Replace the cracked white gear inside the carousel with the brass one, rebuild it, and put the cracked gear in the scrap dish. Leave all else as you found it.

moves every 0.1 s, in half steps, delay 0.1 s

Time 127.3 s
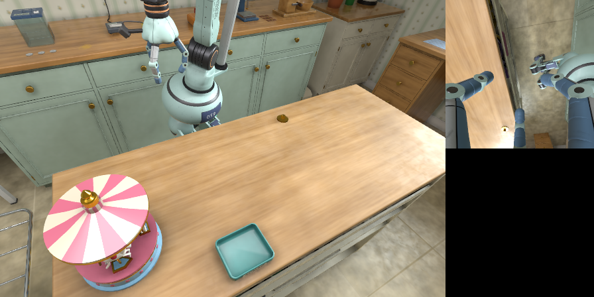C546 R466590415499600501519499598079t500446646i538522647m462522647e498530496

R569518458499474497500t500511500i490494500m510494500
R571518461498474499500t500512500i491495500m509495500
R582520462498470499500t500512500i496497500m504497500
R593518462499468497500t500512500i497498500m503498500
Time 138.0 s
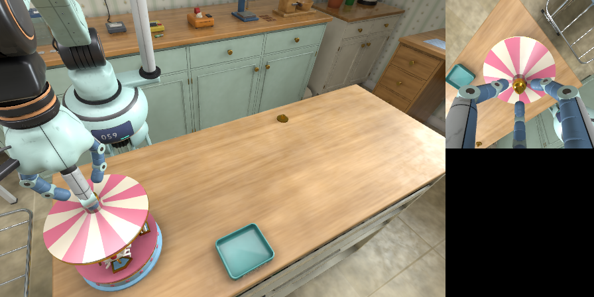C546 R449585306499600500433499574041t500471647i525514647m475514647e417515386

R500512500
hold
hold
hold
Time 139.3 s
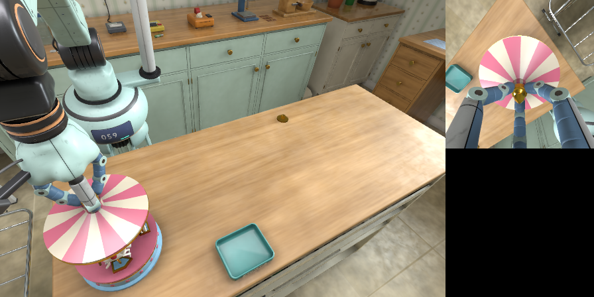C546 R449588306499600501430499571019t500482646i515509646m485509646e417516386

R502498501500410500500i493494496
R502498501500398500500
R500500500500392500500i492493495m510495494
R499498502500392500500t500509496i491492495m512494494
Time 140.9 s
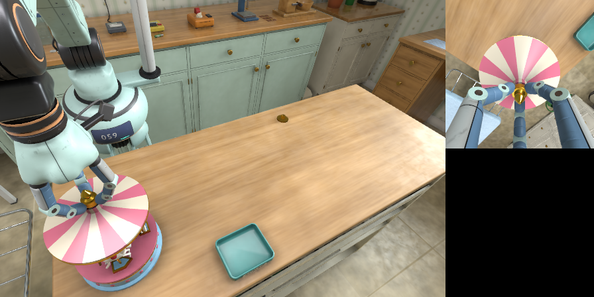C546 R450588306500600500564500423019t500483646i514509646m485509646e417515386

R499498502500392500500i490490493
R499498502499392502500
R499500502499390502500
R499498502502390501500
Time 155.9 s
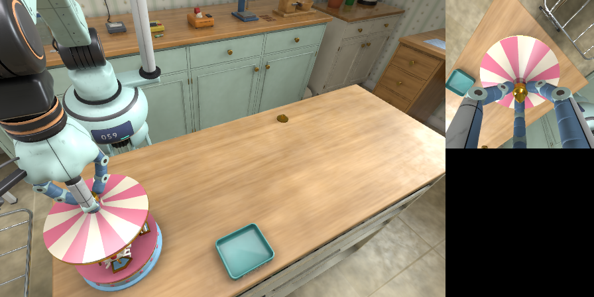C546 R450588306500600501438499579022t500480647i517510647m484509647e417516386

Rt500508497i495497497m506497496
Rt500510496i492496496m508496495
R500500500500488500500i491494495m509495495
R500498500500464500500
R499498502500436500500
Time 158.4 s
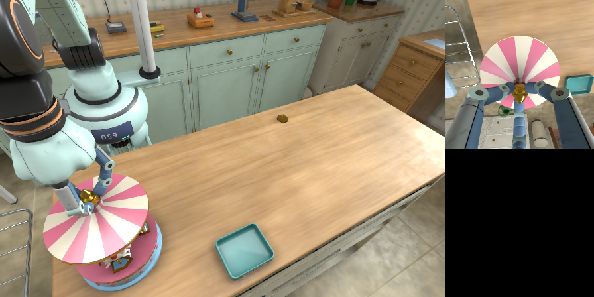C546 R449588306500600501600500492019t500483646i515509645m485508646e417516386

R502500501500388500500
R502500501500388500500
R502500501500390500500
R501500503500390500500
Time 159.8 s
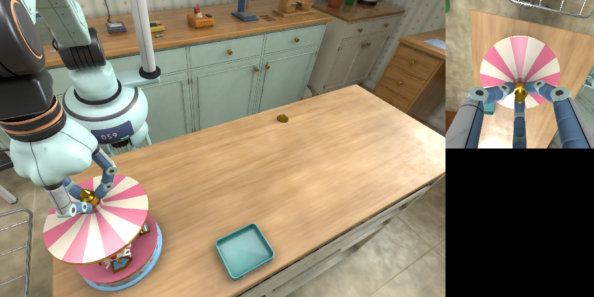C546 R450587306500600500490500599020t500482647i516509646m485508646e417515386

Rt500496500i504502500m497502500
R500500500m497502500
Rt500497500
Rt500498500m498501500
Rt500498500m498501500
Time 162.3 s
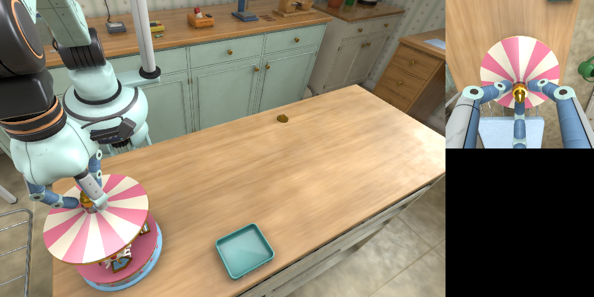C546 R450587306500600501480501402032t500476647i521512647m480512646e417516386

R500500500498610499500
R500500500498610499500
R500500500500610500500
R500500500500610500500
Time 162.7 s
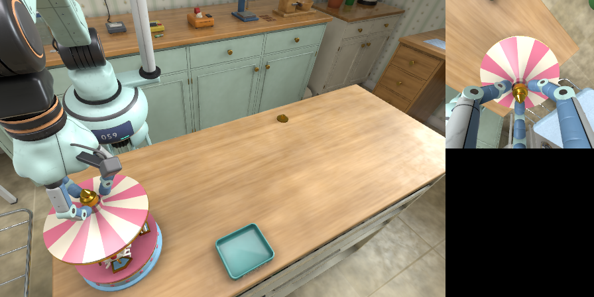C546 R450587306500600500420500440032t500476647i521512647m480512646e417515386

R500500500500608500500
R500500500500610500500
R500500500500612500500
R500500500500610500500
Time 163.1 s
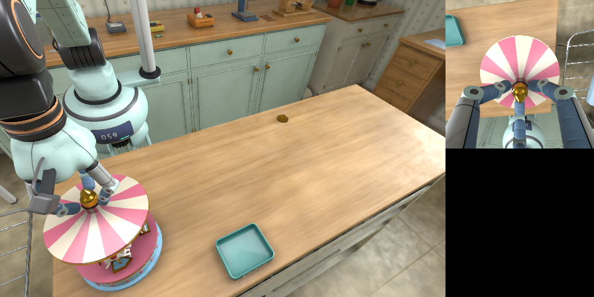C546 R450587306500600501404499528032t500476647i521512647m480512646e417516386

R500500500500592500500
R500500500500562500500
R500500500500534500500
hold
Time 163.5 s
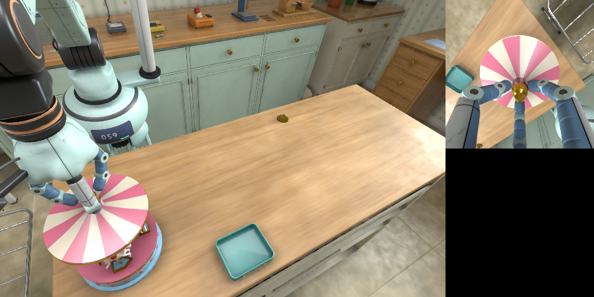C546 R450587306500600501436499577032t500476647i521512647m480512646e417516386

hold
hold
Rt500505500i495497500m504498500
hold
Rt500505500i495497500
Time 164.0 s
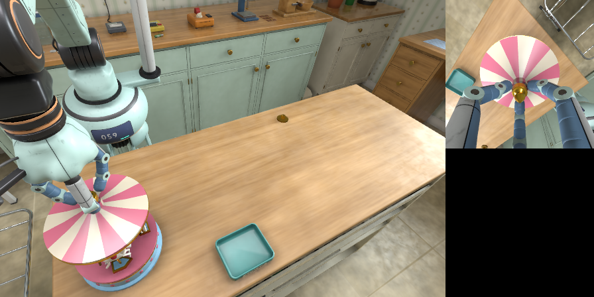C546 R450587306500600501438499579028t500478647i519511647m481511646e417516386

Rt500505500i495497500m504498500
Ri499500499m504498500
Rt500503499i496497498m502499499
Rt500506497i490494495m507496496
Rt500508495i487492493m509494494
R500500500500488500500t500508496i488493494
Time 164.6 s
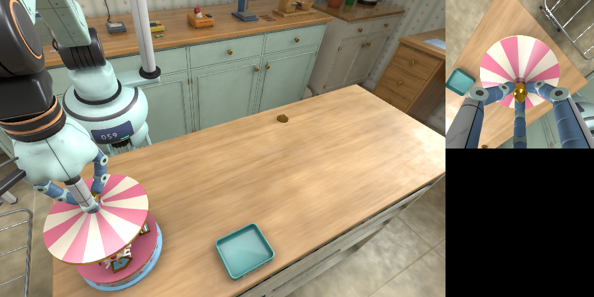C546 R450587306500600501438499579020t500482647i516509647m485509646e417516386

R500498500500464500500m508495496
R500498500500436500500i490493495
R502498501500410500500
R502498501500396500500t500508496i490492494m510495495
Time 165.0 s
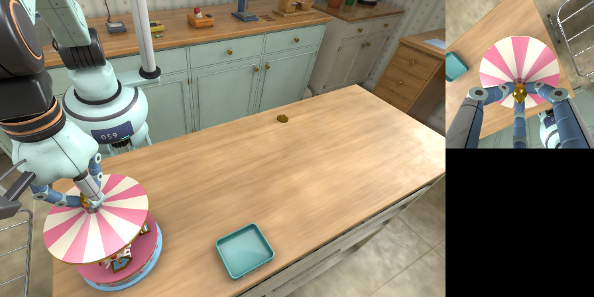C546 R449587306500600501415499552019t500482646i515510647m485508646e417516386

R500498500500392500500t500510496i488491493m511494495
R500498500500388500500t500511495i486490492m513493493
R502498501500388500500i486489492
R502498501500392500500
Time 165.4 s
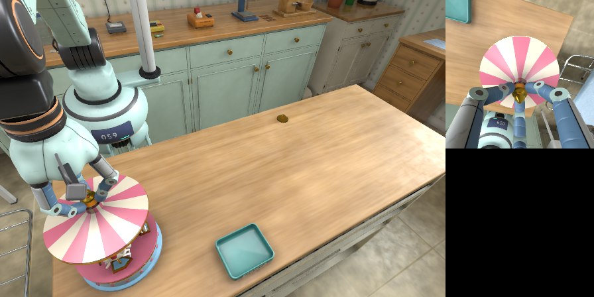C546 R449587306499600501404499474019t500483646i515510646m485509646e417516386

R499498502500390500500
R499498502500388500500
R500498500500388500500
R500498500502390501500
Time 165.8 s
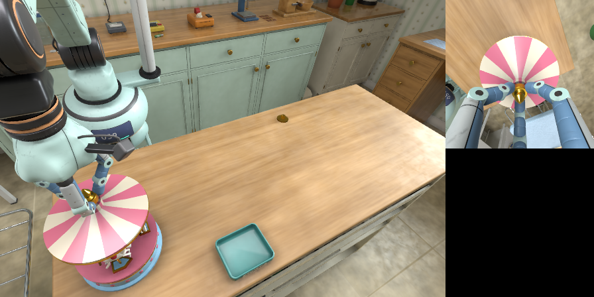C546 R449587306499600500454500411019t500483646i515509646m485509646e417515386

R499500502502390501500
R501500503500390500500
R499498502500390500500
R500498500500390500500
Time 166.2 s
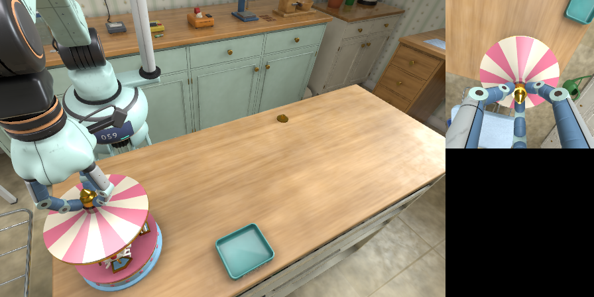C546 R450587306500600500534500406019t500483646i515509646m485509646e417515386

R500500500502388501500
R499500502500390500500
R500500500500390500500
R500500500500390500500
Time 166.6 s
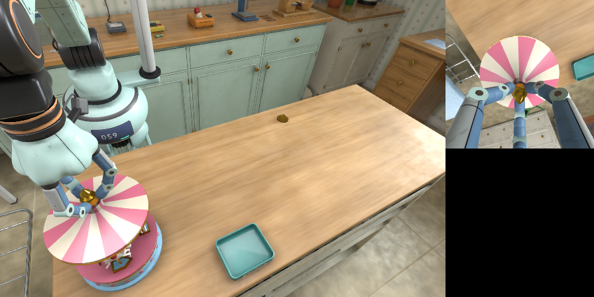C546 R450587306500600500592500462019t500483646i515509646m485509646e417515386

R500500500499390502500
R500500500499390502500i487488492
R500500500500390500500
R500500500500390500500
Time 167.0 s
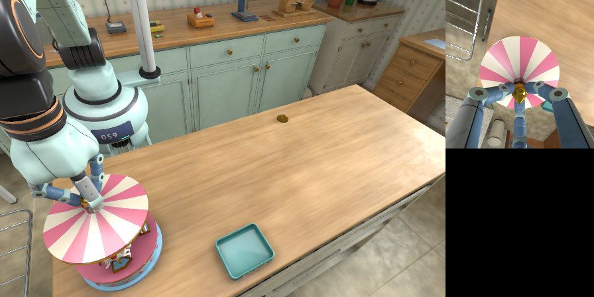C546 R450587306500600501591500542019t500483646i515509646m485509646e417515386

R500500500500390500500
R500500500500388500500
R500500500500388500500
R500500500500408500500
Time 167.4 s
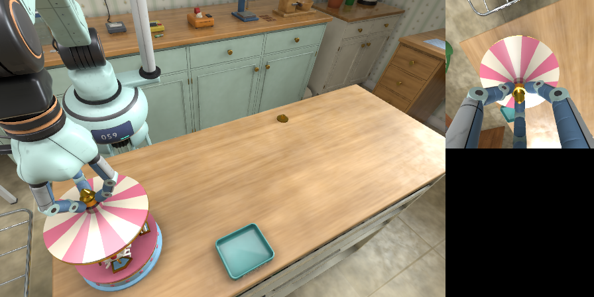C546 R450587306500600501531499595019t500483646i515508646m485509645e417516386

R500498500500436500500
R500498500500466500500t500510495i489491493m510495495
R500498500500486500500t500508496i491492494m508496496
hold
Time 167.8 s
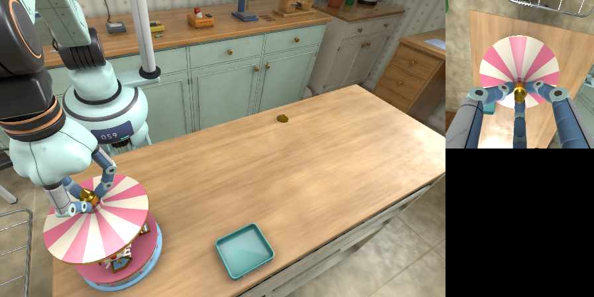C546 R449587306500600501490499599019t500482646i515508646m485509646e417516386

hold
Ri491492495
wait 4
Rt500504498i495496497m504498498
Rt500499500i499500500m501500500
Rt500498500i502501500m498501500
R500498500t500496500i504502500m496502500
hold
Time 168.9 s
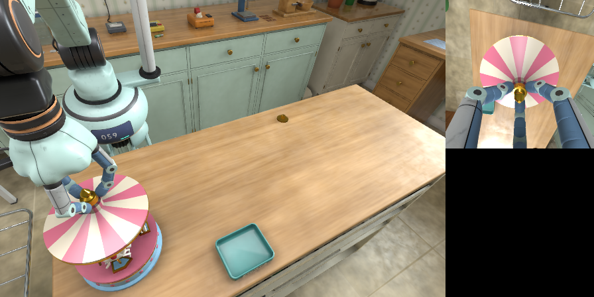C546 R450587306500600501489499599023t500480646i517510647m484510646e417516386

Ri503502500m498501500
Rt500498500m498501500
Rm498501501
R500500500500514500500
R500500500500536500500
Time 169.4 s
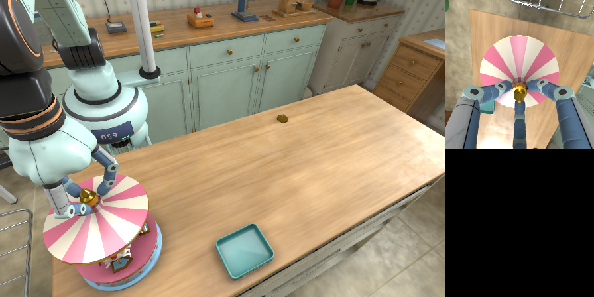C546 R450587306500600501489499599030t500477646i520512647m481511646e417516386

R500500500500562500500
R500500500500582500500
R500500500500594500500
R500500500500596500500
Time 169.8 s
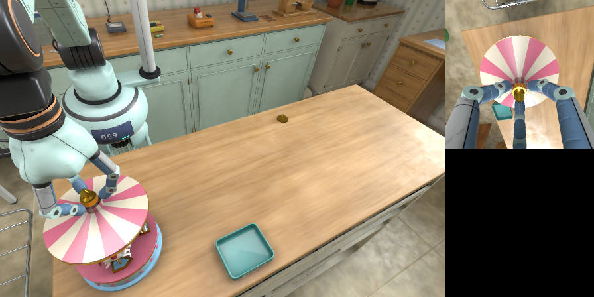C546 R450587306500600501532499595031t500476646i521512647m480512647e417516386

R500500500500598500500
R500500500500598500500
R500500500500598500500
R500500500500598500500
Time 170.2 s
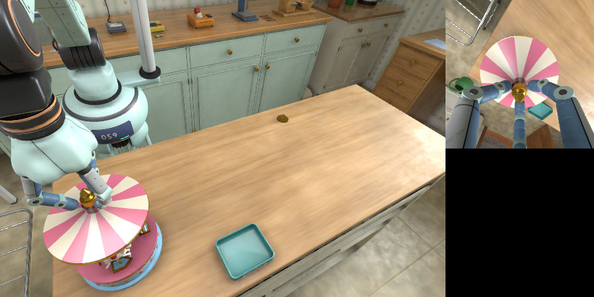C546 R450587306500600501582500557031t500476646i521512647m480512647e417515386

R500500500500600500500
R500500500500598500500
R500500500500598500500
R500500500500598500500
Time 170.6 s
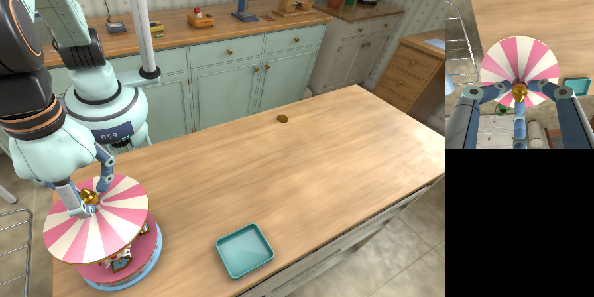C546 R449587306500600500597500477031t500476646i521512647m480512647e417515386

R500500500500598500500
R500500500500598500500
R500500500500598500500
R500500500500598500500
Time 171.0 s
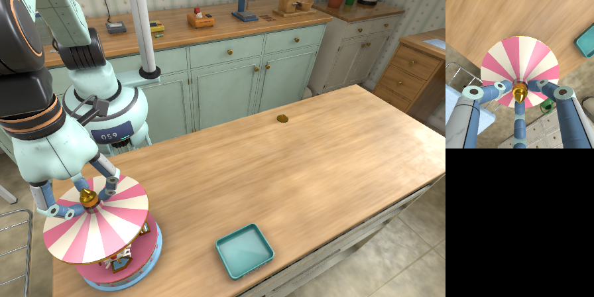C546 R449587306499600501556501417031t500476646i521512647m480512647e417515386

R500500500500596500500
R500500500498598499500
R500500500498584499500
R500500500500558500500
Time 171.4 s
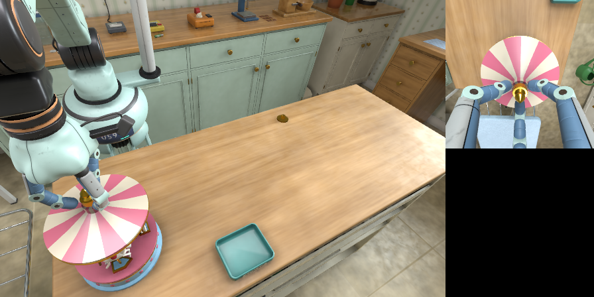C546 R449587306499600500486500401031t500476646i521512647m480512647e417515386

R500500500500532500500
R500500500500514500500
hold
hold
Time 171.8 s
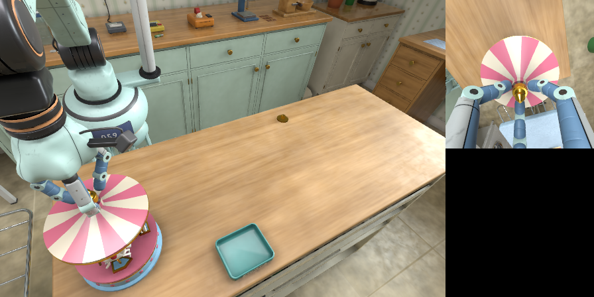C546 R449587306499600500458500409031t500476646i521512647m480512647e417515386

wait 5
Rt500504500i495497500m504497500
hold
Rt500504500m505497500
Rt500504501i495497500m505497500
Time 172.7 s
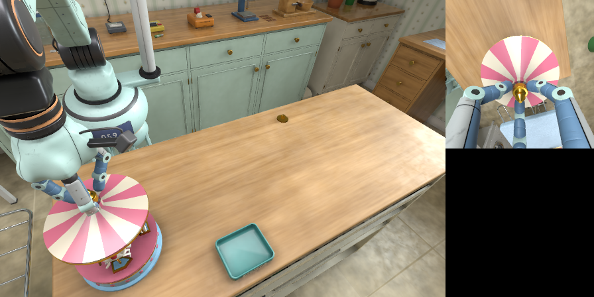C546 R449587306499600500458500409025t500479646i518510647m482510647e417515386

R500502500t500504501i499500500m504498500
Rt500501499i497498498m503499498
Rt500504497i492495496m508496496
Rt500509495i486492493m513493493
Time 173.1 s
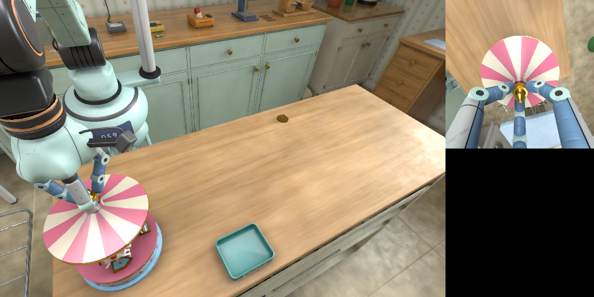C546 R449587306499600500458500409021t500481647i517509647m484509647e417515386

Rt500508496i488494494m511494494
Rt500507497
R500500500500486500500
R500500500500462500500
R500500500500438500500
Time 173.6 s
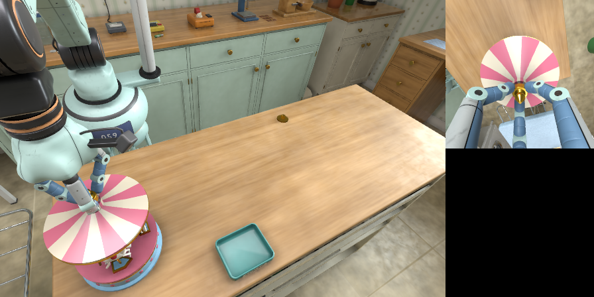C546 R450587306499600500462500408019t500482646i515509646m485508646e417515386

R500500500500418500500
R500500500500406500500
R500500500500402500500t500508497i489493494m513494494
R500500500502402501500t500509496i487492493m515494493
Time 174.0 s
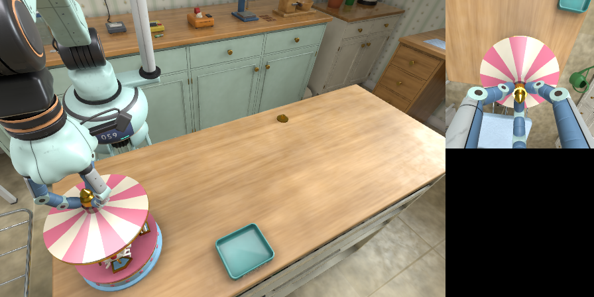C546 R450587306500600500518500402019t500482646i515509646m484508646e417515386

R500500500502402501500t500510495i486491492m516493492
R500500500500402500500
R500500500500402500500
R502500501500402500500
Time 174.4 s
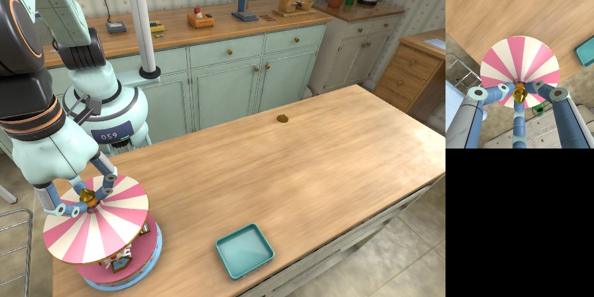C546 R449587306500600500580500439019t500482646i515509646m485508646e417515386

R502500501500402500500
R500500500500402500500
R500500500500400500500
R502500501500402500500
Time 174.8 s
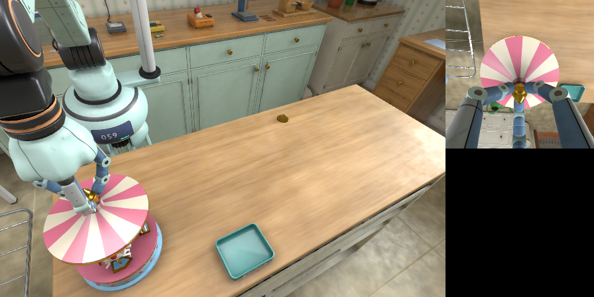C546 R449587306500600501600500509019t500482646i515508646m485508646e417515386

R502500501499402502500
R500500500499400502500
R500500500500400500500
R500500500500402500500
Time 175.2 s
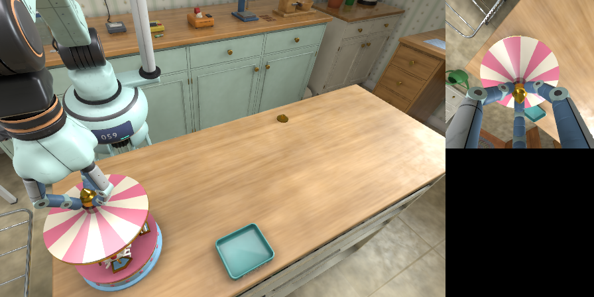C546 R450587306500600500567500574019t500482646i515507646m485508646e417515386

R500500500500402500500
R500500500500418500500
R500498500500442500500
R500498500500466500500t500511495i485494493
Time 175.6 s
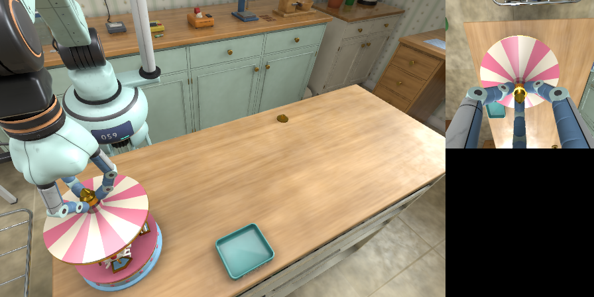C546 R450587306500600501510499599018t500482646i515507646m485508646e417515386

R500496500
R500496500
R500496500
hold
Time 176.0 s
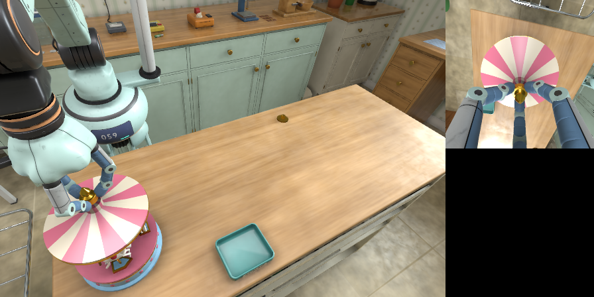C546 R450587306500600501489499599019t500483646i515508646m485508646e417515386

hold
hold
R504486502500502500500
R508474501500508500500
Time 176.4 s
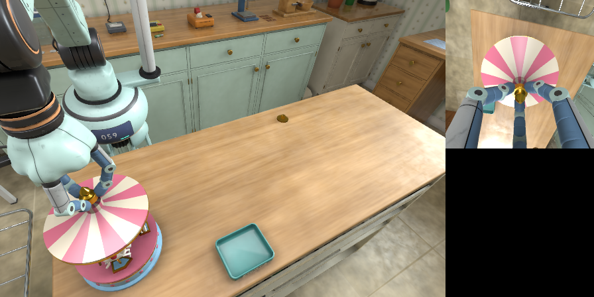C546 R450586306500600501490499599019t500483646i515508646m485508646e417515386

R518476504500520500500
R530486507500530500500
R534498508500534500500
R536506507500536500500
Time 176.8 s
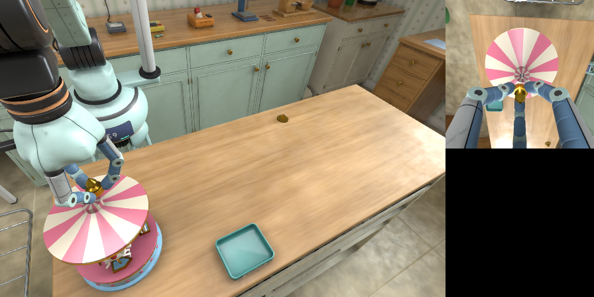C546 R454582307500600501506499600018t500483646i515508646m485508646e418516386

R536512507500538500500
R536514507500538500500
R536514507500538500500
R536516507500536500500
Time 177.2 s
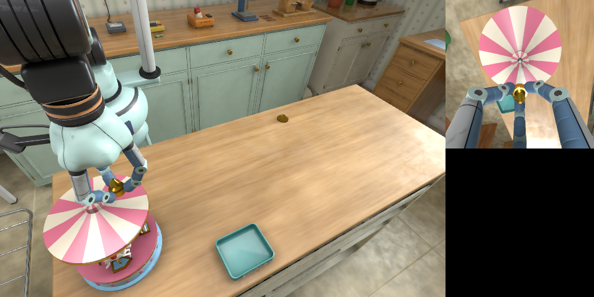C546 R462584309499600500534500594018t500483646i515508646m485508646e422518386

R536516507500536500500i484494492m515491492
R536514507501536498500
R536514507501536498500
R534516506500538500500t500506497i489496495m511495494
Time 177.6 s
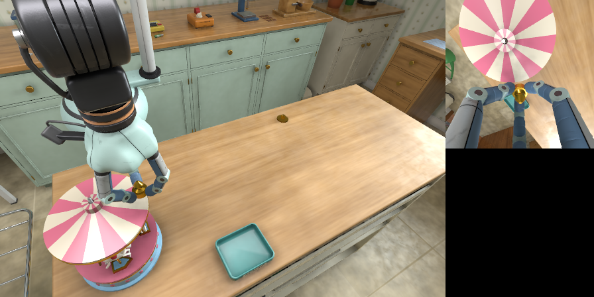C546 R470588310500600501558499581019t500483646i515509646m485508646e425520385

R534514506500538500500
R535514509500536500500
R535516509500536500500
R536518507498536499500
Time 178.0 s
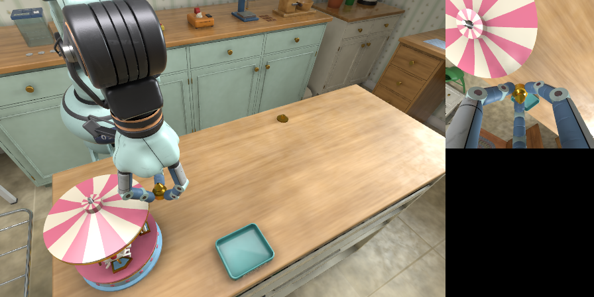C546 R478591312499600501579500562019t500482646i515509646m484508646e429523384

R534524506500536500500
R534532506500536500500
R533550505500534500500
R530570507501530498500
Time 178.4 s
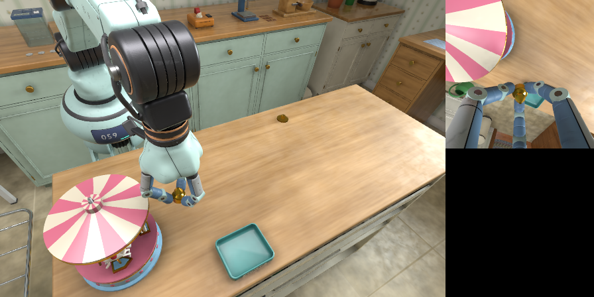C546 R485597313499600500593501538019t500482645i515509646m484508646e434527383

R518588504501520498500
R506604501t500508497i488494494m514494494
R500606500t500509496i487493493m515493492
R499606502t500510496i485492492m517492492
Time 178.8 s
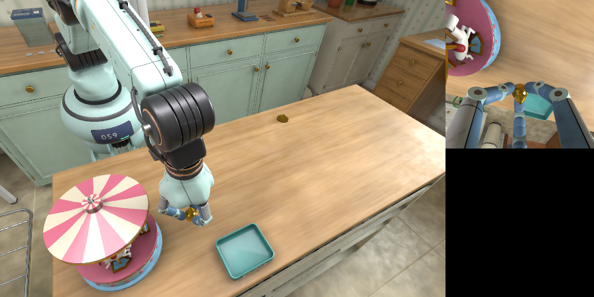C546 R489618314500600501596500526019t500483646i515509646m485508646e437532380

R500592500
R500570500
R498544499498500499500m516492491
R500524500
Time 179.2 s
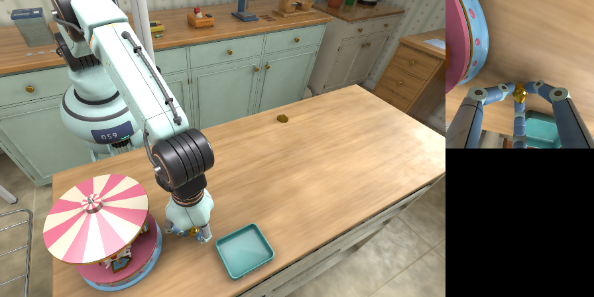C546 R489636314500600501596500527019t500483646i515508646m485508647e440538377

R499510502t500506497i489495495m512495494
Ri489496495
R500502500t500508496i488495494m513494493
Rt500509496i487494493m515493492
Rt500507497i489495495m512495494
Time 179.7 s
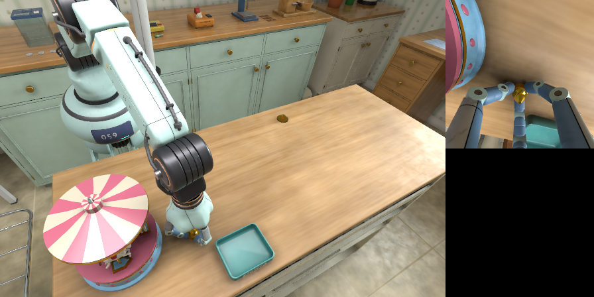C546 R489637314500600500596500526019t500482646i515508646m485508646e440539377

Rt500502499i496498498m504498498
R500500500t500499500i501501500m499501500
Rt500497500i503502500m497502500
Rt500495500i504503500m496503500
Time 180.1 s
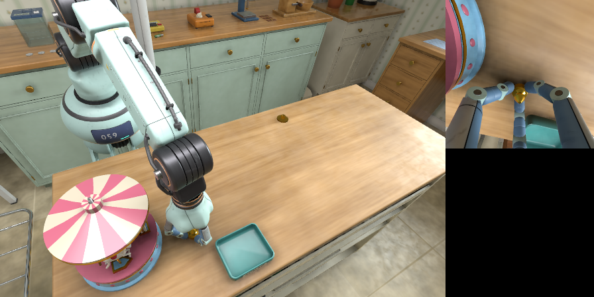C546 R489637314500600500596500526021t500481646i516509646m484509646e440539377

Rt500488500i511507500m489507500
Rt500491500i512507500m488507500
Ri511507500m489507500
Ri508505500m494504500
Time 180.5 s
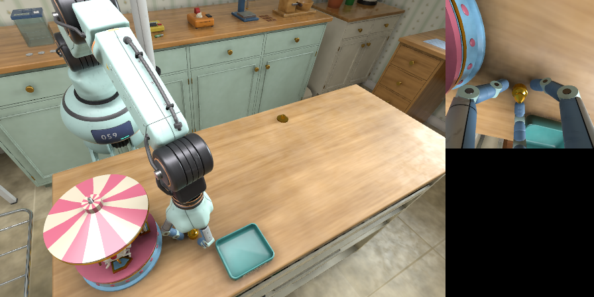C546 R489637314500600500596500526043t500470646i526515646m474515646e440539377

Rt500500501m500500501
Ri502501501m503498501
Ri498499501
R500500500t500496500i499499501m500499500
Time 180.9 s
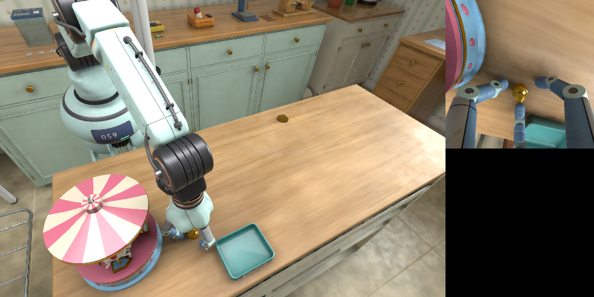C546 R489637314500600500596500527050t500470647i531518646m472516647e440539377

Ri498499500m499501500
hold
Rt500499500
Ri499499500
Ri499499500
Rm499500500
hold
